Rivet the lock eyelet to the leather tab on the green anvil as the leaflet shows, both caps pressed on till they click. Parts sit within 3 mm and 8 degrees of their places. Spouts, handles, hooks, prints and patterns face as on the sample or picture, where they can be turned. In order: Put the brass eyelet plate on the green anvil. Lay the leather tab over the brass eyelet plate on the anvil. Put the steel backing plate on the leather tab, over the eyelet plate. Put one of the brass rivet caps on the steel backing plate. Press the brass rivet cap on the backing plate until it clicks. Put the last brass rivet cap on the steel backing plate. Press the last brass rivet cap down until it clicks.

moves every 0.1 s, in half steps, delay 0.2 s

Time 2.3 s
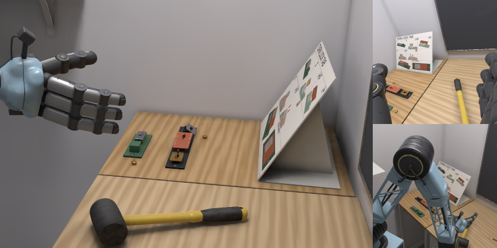C519 R464578523591509540536531412152t500408676i530590678m500590678r470590678e370461517

hold
Ri500503499r500503499
Ri500513494r500513494
Ri500520490r500520490
Ri500528482r500528482
Ri500522485r500522485
Ri500515489r500515489
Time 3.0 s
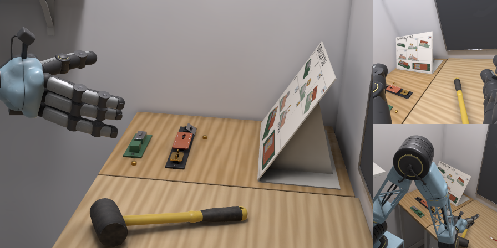C519 R464578523591509540536531412152t500407676i530613666m500590678r470613666e370461517

Ri500508494r500508494
hold
hold
R501500504496498501500t500504500m500497500
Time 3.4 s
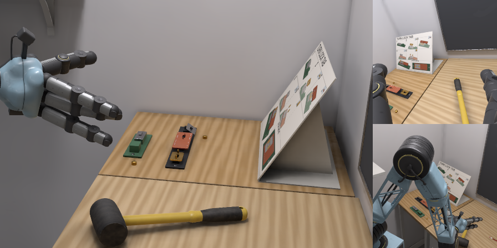C519 R464578523591509540536531412152t500407676i530624658m500590678r470624658e370461517

R505502511488498503500t500507500m500493500
R510504522477496505500t500510500m500490500
R514506536471492507500t500511500m500489500
R517510548469490508500t500510499m500490499
R522514560468490509500t500508499m500489499
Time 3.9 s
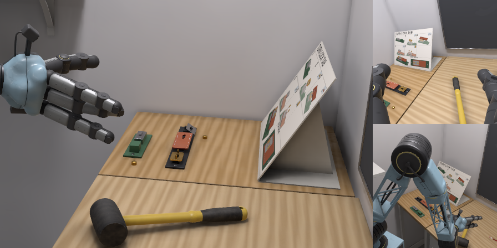C519 R466578526590516541537522410142t500416676i530624658m500581679r470624658e371458524

R526520569467488507500t500506499m500489499
R529522577467488507500t500506500m500489500
R532528582469488508500t500507500m500489500
R534530588469486508500t500508500m500489500
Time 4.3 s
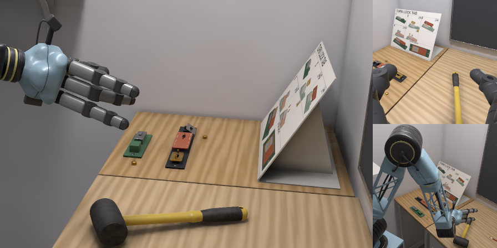C519 R470582539585530543544503410119t500425676i530624658m500568678r470624658e373454535

R536534591469484508500t500509500m500488500
R536536591469484508500t500509500m500488500
R536538591469484508500t500509500m500488498
R536542591469482508500t500509500m500488492
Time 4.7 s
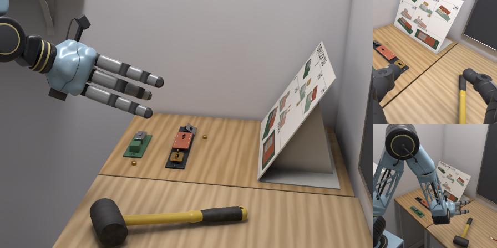C519 R479591560578546543555484418095t500435676i530624658m500553678r470624658e379452543

R534544588472480509500t500509500m500489488e541508523
R533546584472480509500t500509500m500489485e546512520
R533546579472480509500t500509500m500490489e550514522
R530546576474480508500t500510496m500490494e552516525
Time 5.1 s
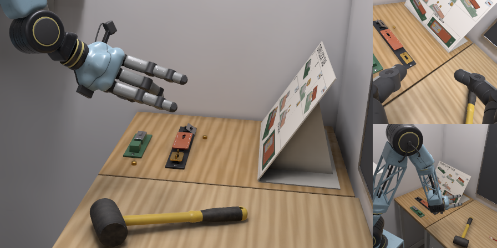C519 R486600579569559542567472431070t500444676i530624658m500537666r470624658e388454548

R526546569474478508500t500511491m500492498
R524544558474478508500t500512486m500497499
R520542549475476509500t500511485m500497500
R517540541477476508500t500510489
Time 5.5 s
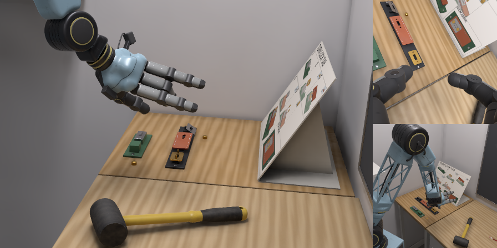C519 R491610594559570540578464449047t500457669i530624658m500528660r470624658e399458554

R512536530478476510500t500508494
R510530522478474510500t500507498e529522474
R507524514481476508500t500501503e524526449
R504516507487482506500t500498503i500499500m500492497r500499500e517528431
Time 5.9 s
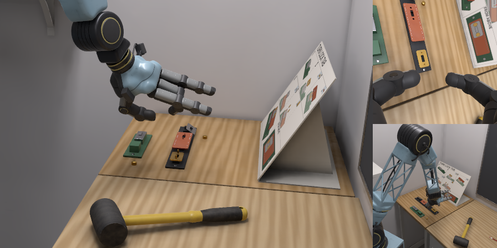C519 R494618601548579538587463468035t500467657i530624658m500526660r470624658e407462553

R502506503492490503500t500503501i500501499m500499500r500501499e508522442
Rt500504499i500503498m500501500r500503498e501510468
Ri500503497r500503497e501502490
Ri500503497r500503497e500500500
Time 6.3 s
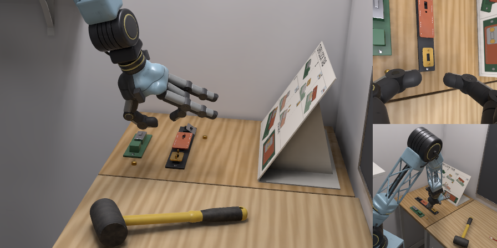C519 R494621602541584535591463481030t500470659i530622660m500523659r470622660e409466543

Re500500500
Re500500500
Re500500500
hold
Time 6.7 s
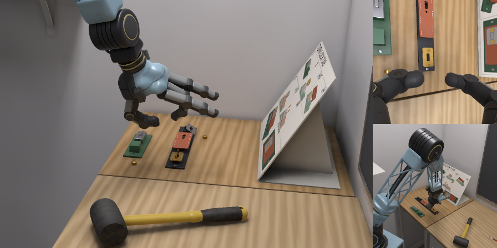C519 R494621602541584536591463481030t500472658i530624657m500526660r470624657e409466543

R503506505496500505500
R509512511490500511500e522538438
R519520514484500515500e539554436
R525530524480500520500e560564461
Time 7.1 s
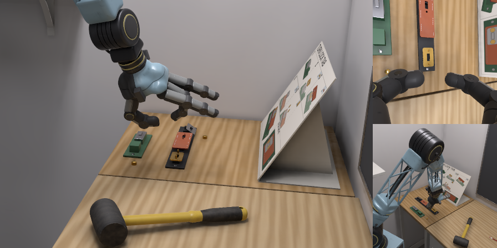C519 R495622603538586533592466482030t500472658i530624657m500526660r470624657e412470537

R529542529476500525500e579568494
R527554530474500526500
R521558525474500526500
R515556516474500526500
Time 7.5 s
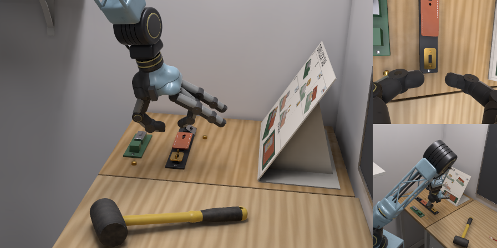C519 R500630608522596519597480487030t500472658i530624657m500526660r470624657e427484533

R511544510476500525500
R506530506480500518500
R502518503486500512500
hold
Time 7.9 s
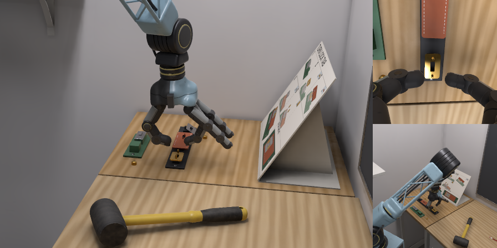C519 R502640610505600503599495489030t500472658i530624657m500526660r470624657e440496540

hold
hold
hold
R498508501
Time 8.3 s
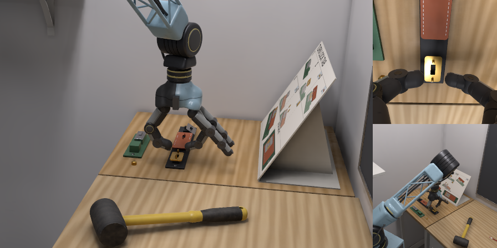C519 R502641610503600500599497489030t500472658i530624657m500526660r470624657e442497542

R498518501500502500500
R498522501
R498522501
R499514498
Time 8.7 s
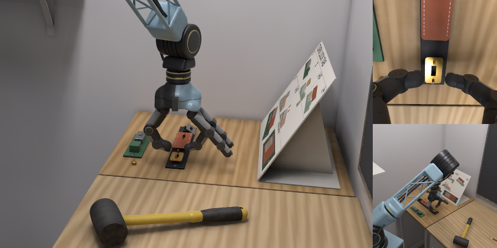C519 R502644611503600500599497488030t500472658i530624657m500526660r470624657e443499543

hold
R500498500
Rt500502500m500499501
Rt500505500m500495501
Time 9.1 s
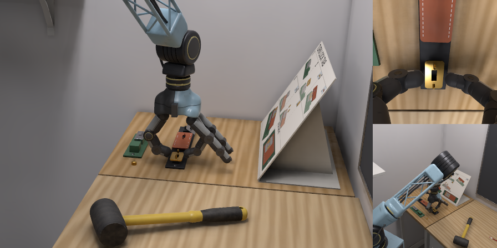C519 R502646610503600500599497488030t500472658i530624657m500526660r470624657e444500543

Rm500495500
Rt500504500m500494500
Rt500503500m500494500
Rt500499499m500498499
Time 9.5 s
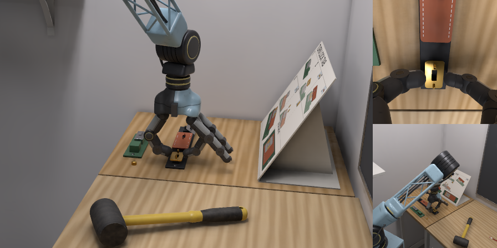C519 R502646610503600500599497488022t500476658i530624657m500521661r470624657e444500543

Rt500501498i500496504m500496497r500496504
Ri500493506r500493506
Rt500503499m500495498
Ri500493506r500493506
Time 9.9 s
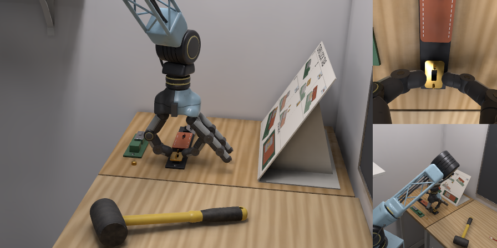C519 R502646610503600500599497488022t500475658i530622659m500520660r470622659e444500543

Ri500493505r500493505
Ri500493505r500493505
Ri500497502r500497502
R500498500i500496502r500496502
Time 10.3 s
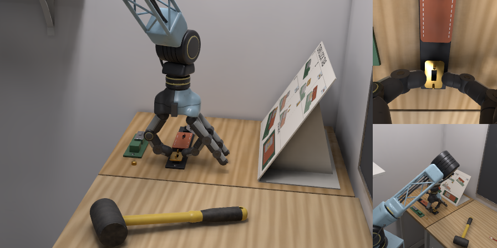C519 R501646610503600500599497488022t500475658i530613667m500520660r470613667e444500543

R498490501i500496502r500496502
R494480509
R480474528t500503498i500496502r500496502
R462476548499500498500e488466536
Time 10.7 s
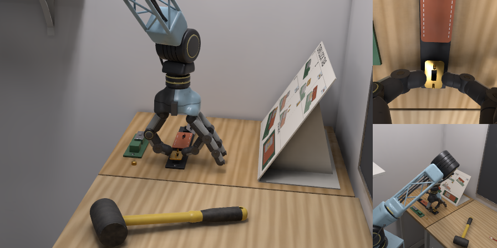C519 R501644611503600500599497488022t500475658i530608669m500520660r470608669e443498543

R447482568499500496500e488462555
R438488581498498494500e489464564
R437494582498498494500e491470570
R437498582499498496500e492474572
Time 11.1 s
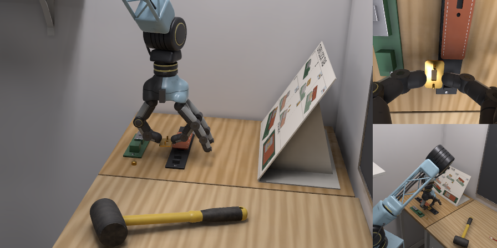C519 R489640626506600499599494489022t500475658i530606670m500520661r470606670e441491553

R442502576501500494500e495480565
R451506563e498488556
R466508544e502496539
R479510526500498500500e504502524
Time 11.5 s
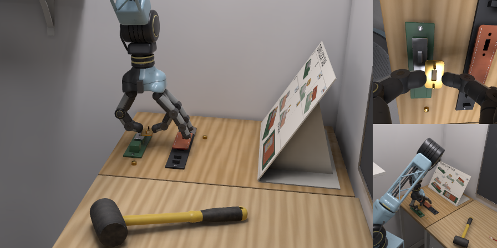C519 R479640640509600499599490489022t500475658i530606670m500520661r470606670e439487567

R490506511e504504509
hold
Rt500502500m500498499
R500500500t500499501i500507496m500501501r500507496
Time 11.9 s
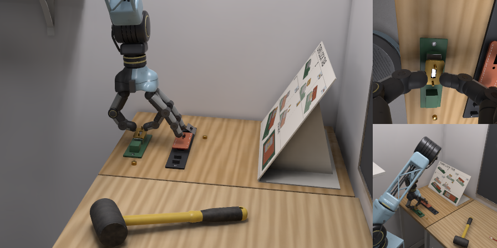C519 R476642643510600499599490490015t500477657i530606670m500516659r470606670e440487570

Rt500502501i500519487m500498501r500519487
Rt500505501i500518487m500497502r500518487
Rm500496501
Rt500505500m500495500
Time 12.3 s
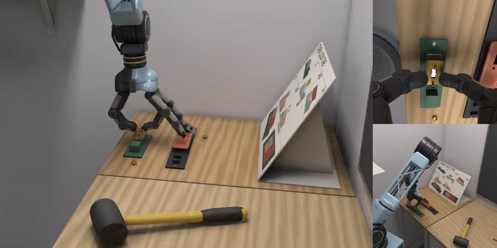C519 R476642643509600499599490490013t500479658i530620661m500515660r470620661e440487570

Rt500505500m500495500
Rt500504500m500495500
Rt500504500m500496500
Rt500499500m500505500
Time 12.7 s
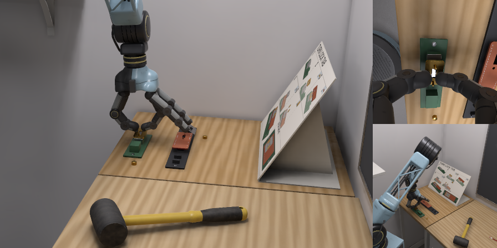C519 R476642643509600499599490490001t500485658i530624657m500509660r470624657e440487570

R500500500504500499500t500495500m500510500
R499500498508500502500t500491500m500513500
R501500497511502502500t500489500m500513500
R501500497511502502500t500491500
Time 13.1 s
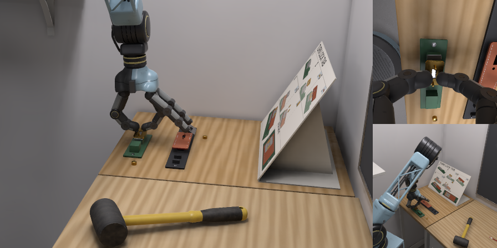C519 R476642643509600502599491489011t500482658i530624657m500516660r470624657e440487568

R499500498510500501500
R499500498510500501500
R500502500
R502506499t500499500
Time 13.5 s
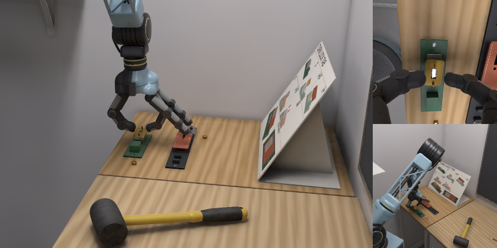C519 R476642643508599509599493488028t500474658i530624657m500525660r470624657e440488563

R500508500
R500508500
hold
R500504500
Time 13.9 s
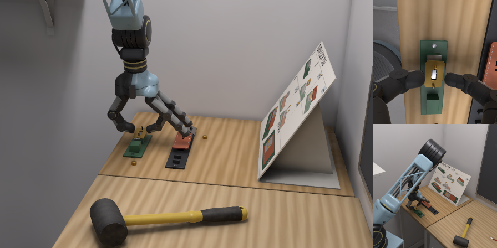C519 R476643643508599510599493488029t500473658i530624657m500525660r470624657e441489563

Rt500501500m500499500
Rt500504500m500496500
Rt500505500m500495500
Rm500495500
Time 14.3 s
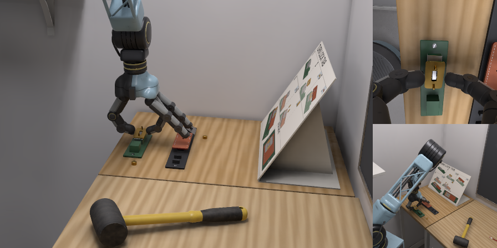C519 R476644643508599510599493488025t500474658i530624657m500523660r470625657e441489563

Rt500504500m500495500
Rt500499499m500498499
Rt500501498i500494505m500496497r500494505
Ri500493506r500493506
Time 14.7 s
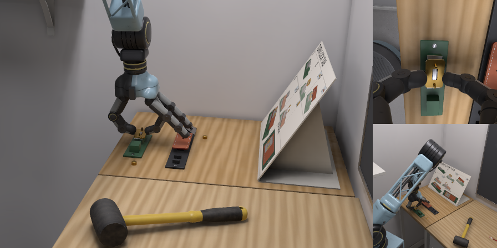C519 R476644643508599510599493488022t500476658i530624657m500521661r470624657e441489563

Rt500503499i500493506m500495498r500493506
Ri500492506r500492506
Ri500492506r500492506
Ri500493505r500493505
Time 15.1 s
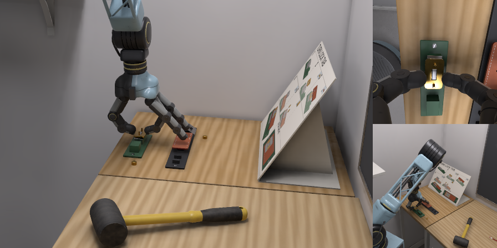C519 R476644643508599510599493488022t500475658i530615664m500521660r470615664e441489563

Rt500501499i500499500m500498499r500499500
R500502500t500500499i500505496m500500499r500505496
Rt500499500i500506496m500501500r500506496
hold
